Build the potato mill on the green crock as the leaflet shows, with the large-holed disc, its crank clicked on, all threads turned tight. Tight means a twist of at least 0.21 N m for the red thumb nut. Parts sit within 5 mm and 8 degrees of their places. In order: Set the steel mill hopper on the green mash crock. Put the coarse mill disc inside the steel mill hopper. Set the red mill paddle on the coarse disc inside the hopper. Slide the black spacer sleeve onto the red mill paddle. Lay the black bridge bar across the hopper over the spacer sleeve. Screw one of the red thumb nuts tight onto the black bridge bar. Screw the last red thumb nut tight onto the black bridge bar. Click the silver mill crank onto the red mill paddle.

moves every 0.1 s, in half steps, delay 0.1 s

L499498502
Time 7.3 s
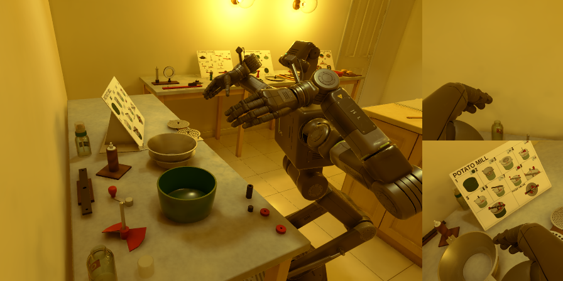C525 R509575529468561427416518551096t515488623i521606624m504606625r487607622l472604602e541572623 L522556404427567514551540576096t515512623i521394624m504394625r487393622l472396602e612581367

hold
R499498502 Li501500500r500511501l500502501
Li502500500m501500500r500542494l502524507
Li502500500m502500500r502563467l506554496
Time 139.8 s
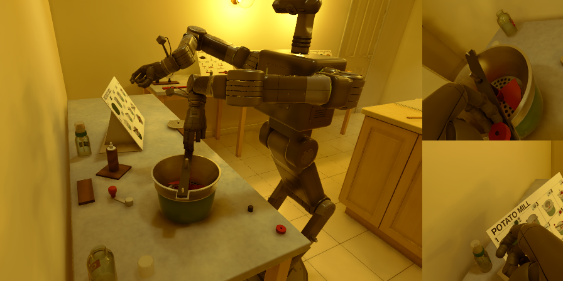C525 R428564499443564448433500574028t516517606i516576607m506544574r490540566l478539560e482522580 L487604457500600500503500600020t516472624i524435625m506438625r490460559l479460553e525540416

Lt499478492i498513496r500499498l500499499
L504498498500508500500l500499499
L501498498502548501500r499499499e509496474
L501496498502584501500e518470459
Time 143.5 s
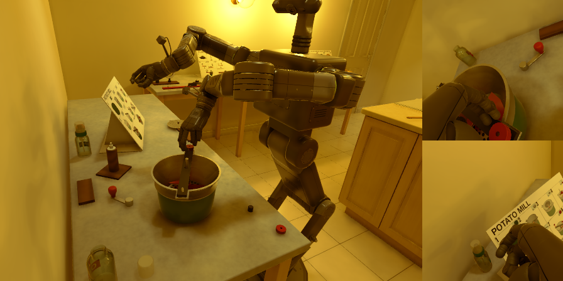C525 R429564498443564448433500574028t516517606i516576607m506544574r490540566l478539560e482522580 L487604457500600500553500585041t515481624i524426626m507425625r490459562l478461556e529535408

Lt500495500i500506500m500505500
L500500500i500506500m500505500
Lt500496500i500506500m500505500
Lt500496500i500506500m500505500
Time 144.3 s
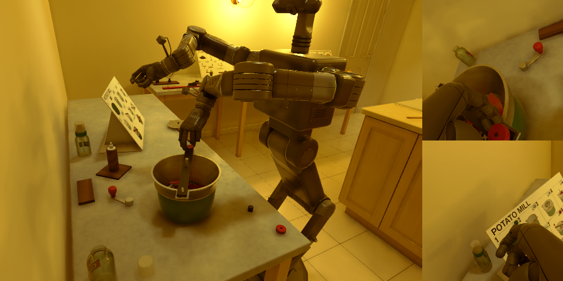C525 R428564499443564448433500574028t516517606i516576607m506544574r490540566l478539560e482522580 L486604457500600500553500584025t515475625i524436626m507435626r490460566l479461559e529535408

L504498501500562500500t501488498i499508498m500504498r500500499l500500499
L504498501499560502500t501481495i498511497m499507496r500500497l501500497
L504498501500542503500t501481494i498513496m499508496
Lt499480494i498515495r500500497l501499497
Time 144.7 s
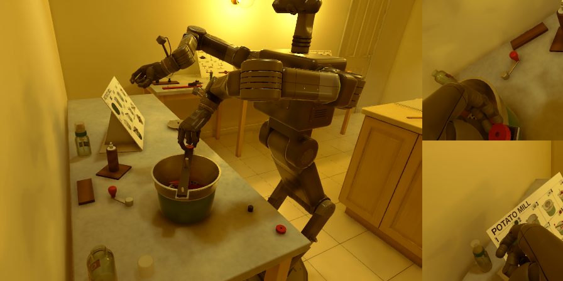C525 R428564498443564448433500574028t516517606i516576607m506544574r490540566l478539560e482522580 L486604456500600500579500561021t517473624i524436626m506438625r490460565l479461558e533532401

L503496502t498479493i498517494m500508496r500500497l501500497
Lt497478492i497517494l500500498
Lr500500497l500500498
L503496502500516500500t497478493l500500498
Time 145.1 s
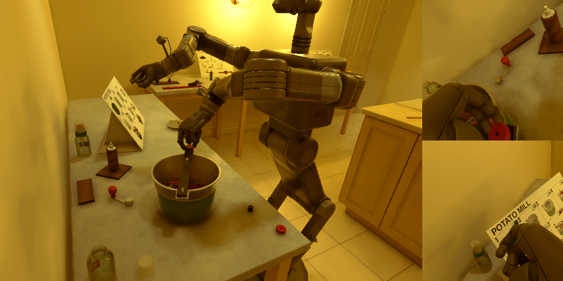C525 R428564499443564448433500574028t516517606i516576607m506544574r490540566l478539560e482522580 L486605457499600500584501555020t518472624i525436626m505439624r490460561l479461555e534532400

L503496502501544498500r500499497l500499498
L502496501500552500500
L502496501502534501500t495478493m501508497r500499498l500499499
Lt492478492i497517494m501507497r500499498l500499499
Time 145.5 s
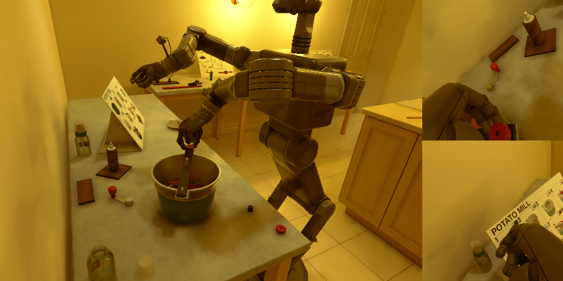C525 R429564499443564448433500574028t516517606i516576607m506544574r490540566l478539560e482522580 L487605456500600500593500536019t521472624i524436626m505440624r490459558l479460552e537531395

hold
Lt490478492m501506497r499499499l500499499
Lt494484495i498513496m501504498r500499500
Lt497494499i499504499m500501500
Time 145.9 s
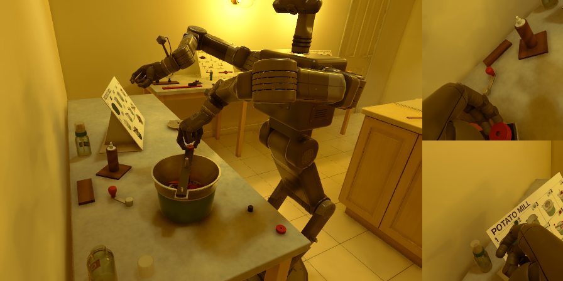C525 R429564499443564448433500574028t516517606i516576607m506544574r490540566l478539560e482522580 L487605456500600500595500532019t521472624i524436626m505440624r490458556l478459551e538531394

Lt500501500i500499500m500499500r500501500l500501501
Lt500501500i500499500m500498500r500501500
L500496503500494500500t499502500i500498500m500498500
L500496503500462500500t499502500i500498500m500497500
L502498501500424500500t498505500i500494500m500493500r500500501l501500501
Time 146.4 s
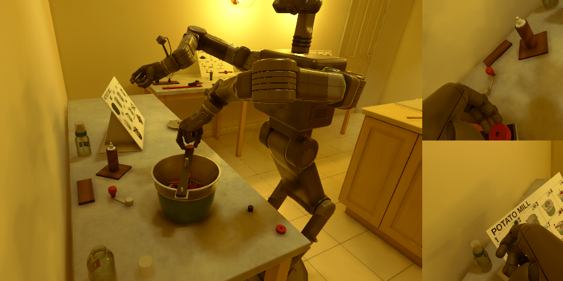C525 R428564499443564448433500574028t516517606i516576607m506544574r490540566l478539560e482522580 L486604457500600500594500534025t522475624i524433626m504437625r490459556l478460552e538531394

L502498501500402500500t496508500i500492499m501487500r500502503l500500503
L503498500500402500500t495505500m502489500r500501506l501501503
L504498498500434500500t496502500m501495500l501502503
Li500499500r500500503l501501505
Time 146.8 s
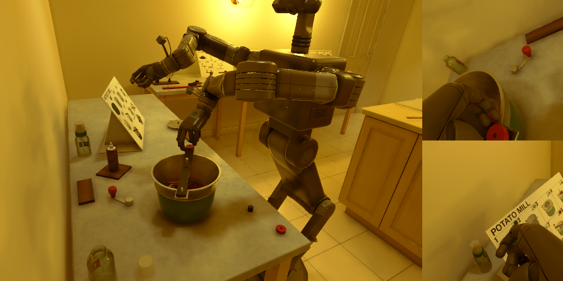C525 R428564499443564448433500574028t516517606i516576607m506544574r490540566l478539560e482522580 L486604457500600500558500582041t517481624i524426625m506425625r490460561l478460555e530534406

L504498495500494500500t498499500m500501501r500500502
Li500501500r500500502
Lr500500502
L504498501t500495500i500505500m500505500r500500502l500500501
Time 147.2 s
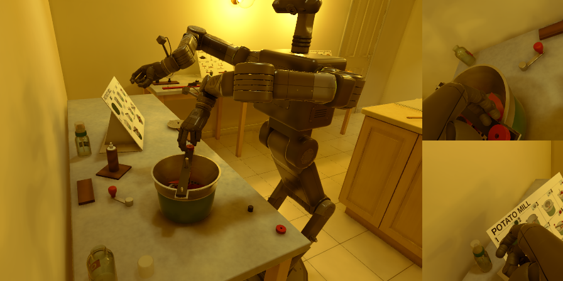C525 R429564498443564448433500574028t516517606i516576607m506544574r490540566l478539560e482522580 L486604457500600501553500585040t515481624i524425625m506426626r490460564l479461559e529535408

Li500505500m500506500
L506498499t500495500i500505500m500506500
Lt500496500i500505500m500506500
Lt500496500i500505500m500506500
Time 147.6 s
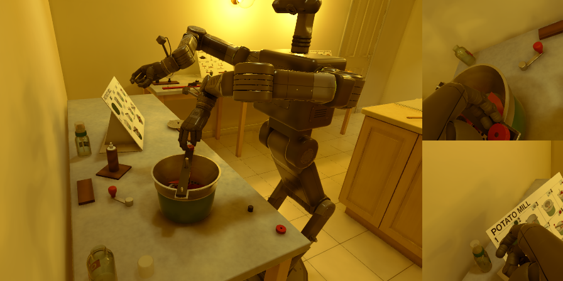C525 R428564499443564448433500574028t516517606i516576607m506544574r490540566l478539560e482522580 L487604457500600500553500585029t515476624i524431625m506432626r490460566l479461560e529535408

Lt500501500i500505500m500506500
L503498500499514502500i500505500m500506500
L503498500499536502500t500497499i500501499m500501499
L504498501500556500500t500487497i499503498m500504497r500500499l500500499
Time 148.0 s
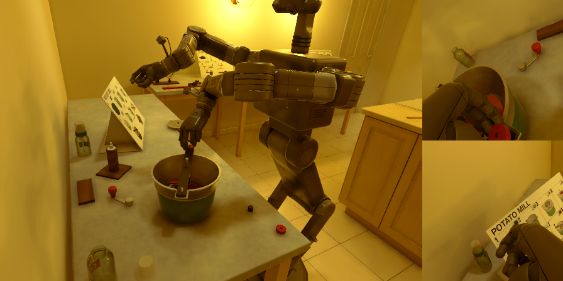C525 R428564499443564448433500574028t516517606i516576607m506544574r490540566l478539560e482522580 L487604457500600500557500582025t515477625i524436626m506438626r490460566l479461560e529535408

L504498501500564500500t501478494i498508497m500507496r500500497l501500497
L503496500500552500500t502475492i498512496m500511495
L502496501t500478493i498513496r500500497l501499497
L502496501502508501500i498514496m500509496r500500497l501500497
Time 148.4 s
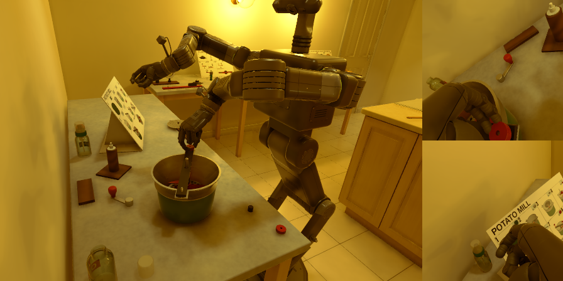C525 R429564498443564448433500574028t516517606i516576607m506544574r490540566l478539560e482522580 L487605456500600500583500556020t519472624i523434625m506439625r490460563l479461557e533532400

L500496503502502501500t497478493r500500497l500500498
Lt496478493i499514496r500500497l500500498
hold
L502496501500504500500t495478493r500499498l500499498
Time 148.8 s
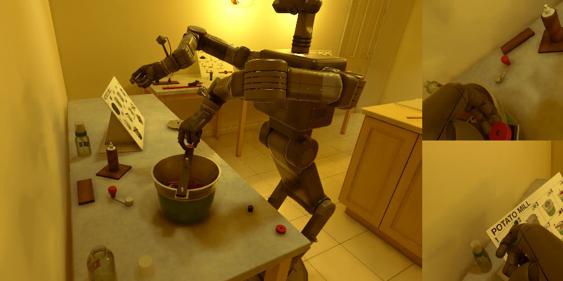C525 R428564499443564448433500574028t516517606i516576607m506544574r490540566l478539560e482522580 L487605457500600500584500555020t519472624i523434625m506440625r491460559l479461554e534532399

L502496501500530500500
L500496503500552500500
L503496502502546501500t494478493m500508497r499499498l500499498
hold
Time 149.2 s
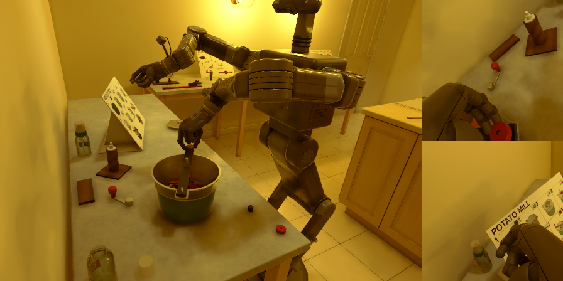C525 R428564499443564448433500574028t516517606i516576607m506544574r490540566l478539560e482522580 L487605456500600499593500536019t521472624i523434625m505441624r491459558l479460553e537531396

Lt491478492m500506497r499499499
hold
Lt490478492r500498500l500499500
Lt494489497i499508498m501503499r500499500
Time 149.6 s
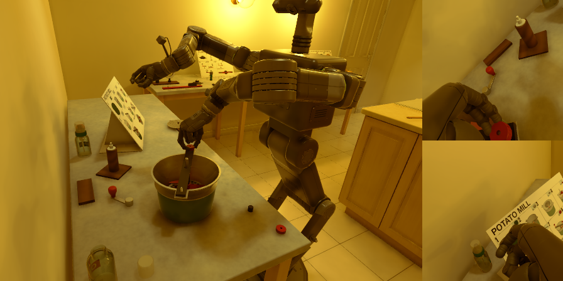C525 R428564499443564448433500574028t516517606i516576607m506544574r490540566l478539560e482522580 L487604456500600500595500532019t520471624i524434626m505441625r490458556l478459551e538531394

Lt501500500i499500500m501500500r500501500l500501500
Lt500501500i500499500m500499500r500501500l500501500
Lt500502500i500499500m500498500
L500498503500480500500t499502500i500498500m500497500
L500498503500444500500t499502500i500498500m500497500
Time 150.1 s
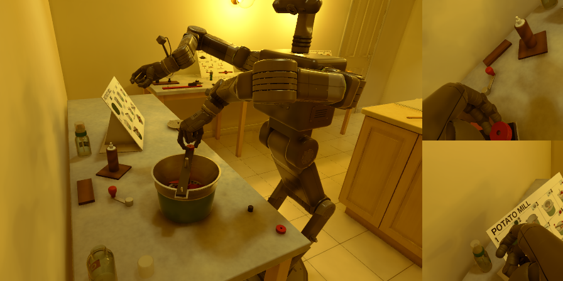C525 R428564499443564448433500574028t516517606i516576607m506544574r490540566l478539560e482522580 L487604456500600500595500531023t522474624i523432626m505440625r490459556l478459551e538531394

L500498503500410500500t497508500i500492500m500487500r500501503l500500502
L502498501500396500500t496507500i500495500m501485500r500501504l501501503
L503498500500414500500t496504500m501490500r500499505l501502504
L505498496500454500500t497501500m501498500r500500505l501501505
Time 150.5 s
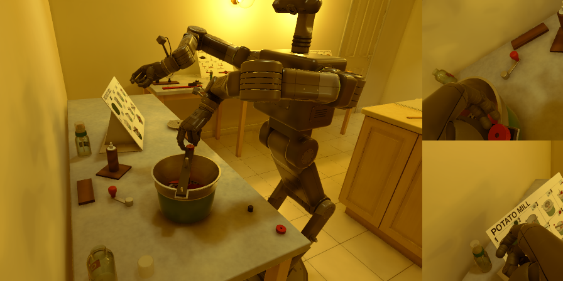C525 R428564499443564448433500574028t516517606i516576607m506544574r490540566l478539560e482522580 L487604457500600500569500572039t519480625i523425626m505428625r490459559l478459553e531534404

L505498496t498500500r500501504
L505498496500498500500r500501503l500500503
Lr500500502
Lt499497500i501504500m500502501r500500502l500500502
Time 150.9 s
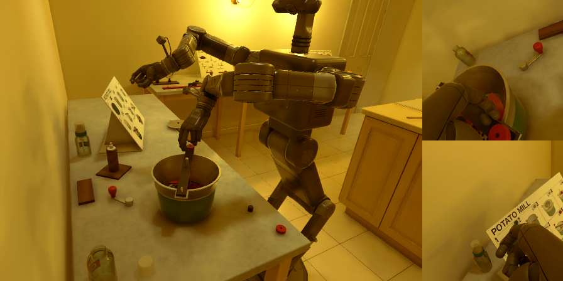C525 R428564499443564448433500574028t516517606i516576607m506544574r490540566l478539560e482522580 L487604457500600500553500585041t516481625i523425626m506426625r490460564l478461558e529535408

L503498502t499495500i501506500m500504501
Lt499495500i500507500m500505500
L504498501t500495500i500507500m500506500
Lt500496500i500507500m500506500
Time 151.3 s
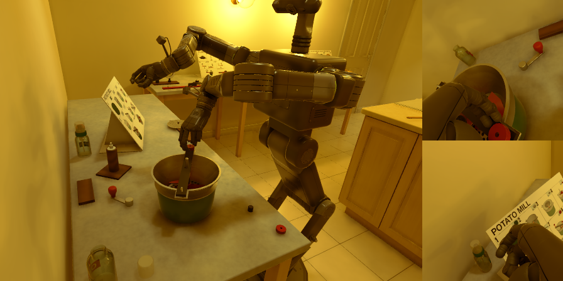C525 R428564499443564448433500574028t516517606i516576607m506544574r490540566l478539560e482522580 L487604457500600500553500585032t515477624i524431626m506429626r490460566l478461560e529535408

Lt500495500i500507500m500506500
L503498500500504500500t500501500i500502500m500506500
L503498500500524500500t500501500i499501499m500506500
L503500500500548500500t500493498i499507498m500503498
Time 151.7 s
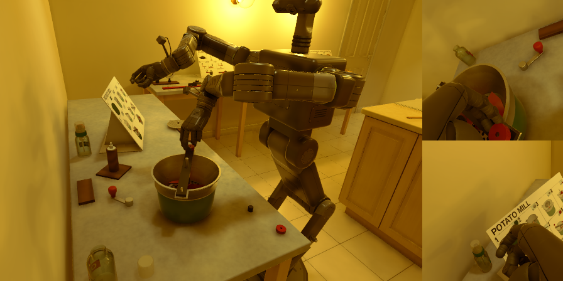C525 R428564499443564448433500574028t516517606i516576607m506544574r490540566l478539560e482522580 L487604457500600500553500585024t515475625i524435627m506436626r490460566l478461560e529535408

L504500501499562502500t501483496i498512497m500506496r500500498l501500498
L504498501500560500500t502475493i498516496m500509495r500500497
L503496502500540500500t502475492i498517494m500510496r500500497l501500497
Lt500477492m500509496r500500497
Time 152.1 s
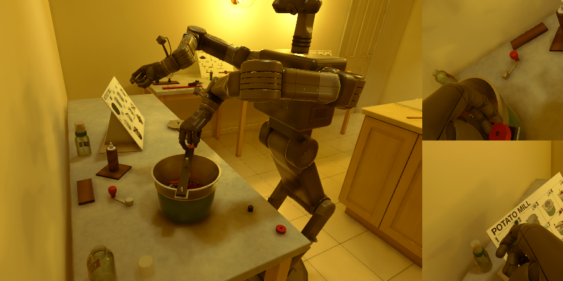C525 R429564498443564448433500574028t516517606i516576607m506544574r490540566l478539560e482522580 L487604457500600499579500561020t517472624i524435627m506439624r490460564l479461558e533532401

L502498504t497477492i497519493r500500497l501500498
L502498504502502501500i497518494m500507497r500500497l501500498
Lr500500497l500500498
hold
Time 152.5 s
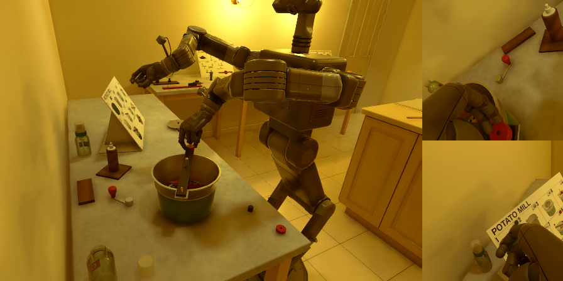C525 R428564498443564448433500574028t516517606i516576607m506544574r490540566l478539560e482522580 L487604457500600499584500555019t519472624i524436626m506440624r490460561l479461556e534532400

L502498504502516501500t496477492r500499497l500500498
L502498504500544500500
L502496504500552500500
L502496504502536501500t494477492m500505498r499499499l500499498
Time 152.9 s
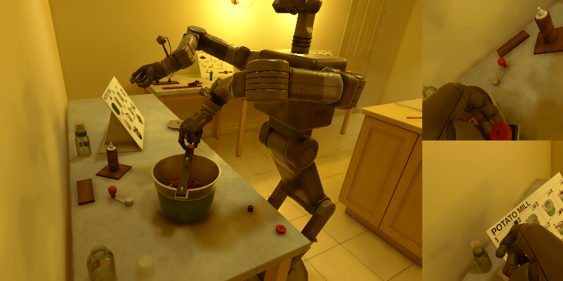C525 R428564499443564448433500574028t516517606i516576607m506544574r490540566l478539560e482522580 L487605457500600499589500545019t520472624i524435626m506441624r490460558l479460553e536532397

Lt492476492
hold
L501498506500502500500t490476491r500499499l500499499
Lt495482495i498514496m500503499
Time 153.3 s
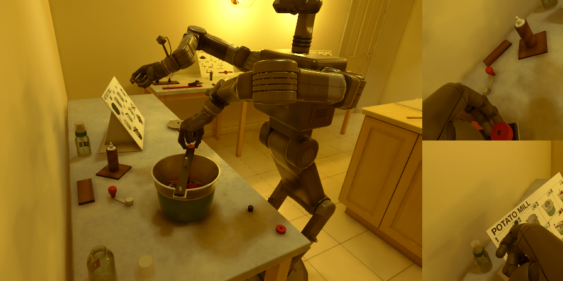C525 R429564498443564448433500574028t516517606i516576607m506544574r490540566l478539560e482522580 L488604457500600500595500532019t521472625i524435626m506442624r490459557l478460551e538531394

Lt497494499i500505499m500501500
Lt500501500i500499500m500499500r500501501l500501501
Lt500501500i500499500
L500494503t500499500i500501500
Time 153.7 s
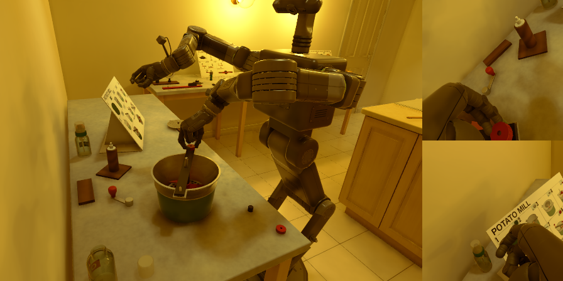C525 R428564498443564448433500574028t516517606i516576607m506544574r490540566l478539560e482522580 L487604457500600499595500531021t521474625i524434627m506441625r490458556l478459551e538531394

L500470493500492500500t500499500i500501500
L498444479502482501500t500503500i500497500m500496500
L494426451502466501500t497509499i500490498m500487500r500500503l501501502
L495426424500454500500t496511500i500489499m500484501l501501505
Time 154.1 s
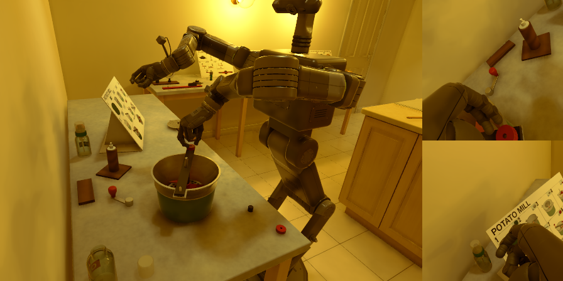C525 R428564499443564448433500574028t516517606i516576607m506544574r490540566l478539560e482522581 L487600456500600500593500536023t521475625i524433627m506439624r490459557l478460552e539528394

L497426400500444500500t495506500
L506428392500440500500i500498500r500501505
L525438389500438500500l500500502
L547452393500438500500r500500504
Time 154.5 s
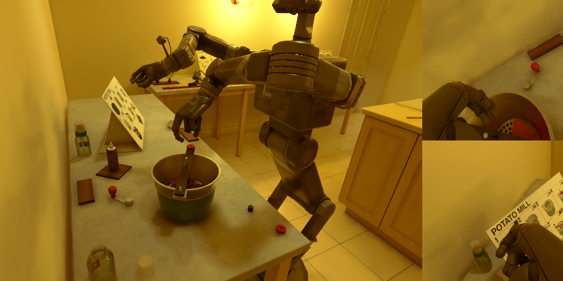C525 R428564499443564448433500574028t516517606i516576607m506544574r490540566l478539560e482522580 L486586438499600500576500565046t516484625i524423626m506424625r490460561l478461556e546521388

L572468397498436499500r500500502l500500502
L588480406498438499500r500500502e562474464
L600490413498438499500r500500501e569458471
L605496416500438500500l501500501e575452476
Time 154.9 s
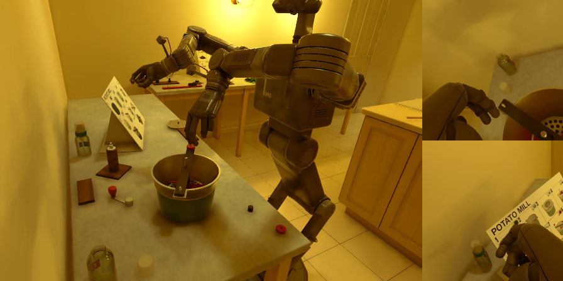C525 R428564499443564448433500574028t516517606i516576607m506544574r490540566l478539560e482522580 L498579418499600500542500591045t516484625i524423626m506424625r490460565l478461559e557517380

L607502423501438498500e576456479
L611510425500436497500e576470475
L612526434500436497500e566498472
L609546447498438499500
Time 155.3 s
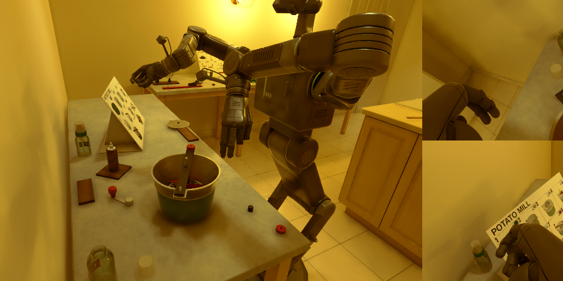C525 R429563499443564448433500574028t516517606i516576607m506544574r490540566l478539560e482522581 L518579403499600501501499600045t516484625i524423626m506424625r490460566l479461559e572509375

L602568467498438499500
L598586483500438497500
L586596499501438498500
L579604511501438498500e489556484
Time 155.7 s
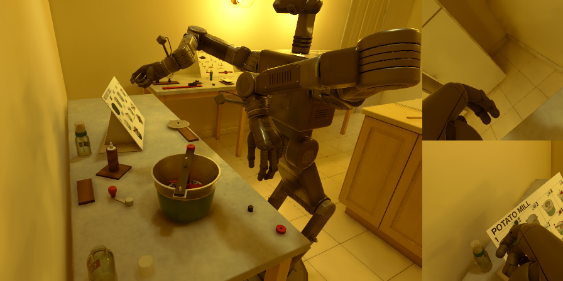C525 R429563498443564448433500574028t516517606i516576607m506544574r490540566l478539560e482522580 L538591395499600500460500592045t516484625i524423626m506424625r490460566l479461560e580516369

L571606518500438500500e486568485
L570608520498438499500
L564604518500440500500
L558598516500446500500
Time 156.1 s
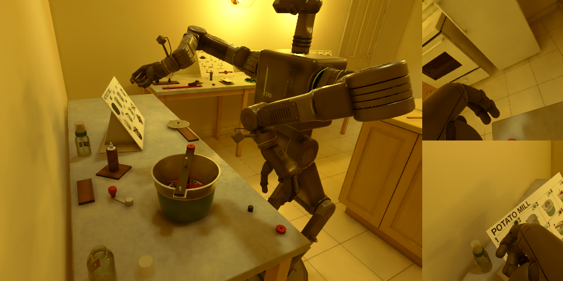C525 R429563499443564448433500574028t516517606i516576607m506544574r490540566l478539560e482522580 L552612398500600500426500567045t516484625i524423626m506424625r490460566l479461560e579529366

Re500502500 L542588511500458500500e513572490
Re500502500 L527574508500472500500e512566494
L512546504
L504516501
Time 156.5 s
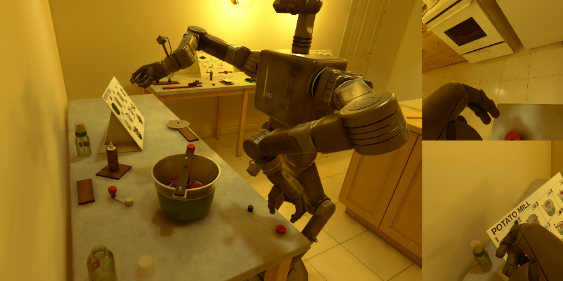C525 R429564498443564448433500574028t516517606i516576607m506544574r490540566l478539560e482522580 L561630400500600500409501542045t516484625i524423626m506424625r490460566l479461560e580543364

hold
hold
hold
hold
hold
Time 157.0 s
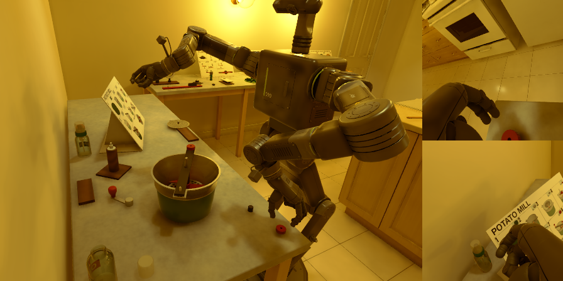C525 R429564498443564448433500574028t516517606i516576607m506544574r490540566l478539560e482522580 L562632400500600500409500541045t516484625i524423626m506424625r490460566l479461560e580545364

L499498502
hold
hold
L502500501500498500500
hold
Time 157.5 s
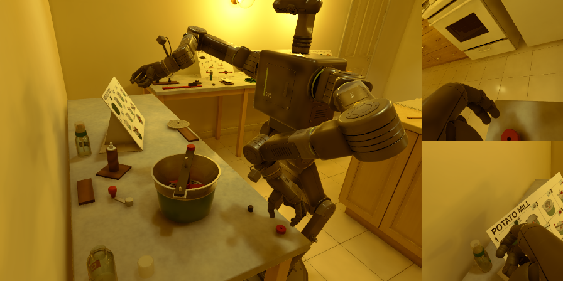C525 R429564499443564448433500574028t516517606i516576607m506544574r490540566l478539560e482522580 L561632400500600500409500541045t516484625i524423626m506424625r490460566l479461560e580545364

hold
L501522498
L501546498t499497500i500503500m500503500e493532502
L503554500t500494499e493538502
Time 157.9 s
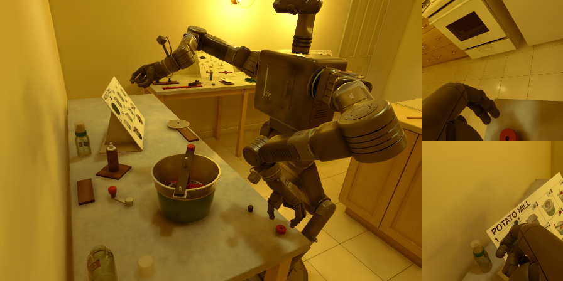C525 R429563499443564448433500574028t516517606i516576607m506544574r490540566l478539560e482522580 L561635400500600500409500540045t516484625i524423626m506424625r490460566l479461560e580545364

L502540501t499497500m500502500
L500522500t500495500i500506500m500505500
Li500506500
Lt500495500i500506500m500505500
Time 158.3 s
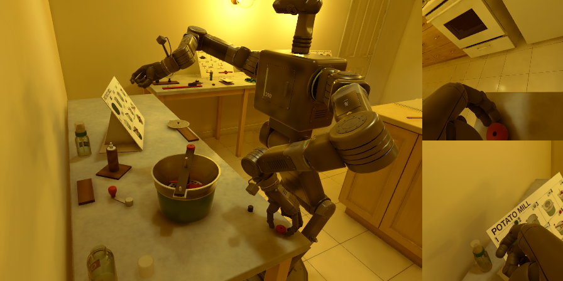C525 R429564498443564448433500574028t516517606i516576607m506544574r490540566l478539560e482523580 L561642400500600500409500540035t515478625i524429626m506429625r490460566l479461560e578551365

Lt500495500i500506500m500505500
Lt500495500i500506500m500505500
L503498500t500495500i500506500m500505500
Lt500498499i500502499m500501499
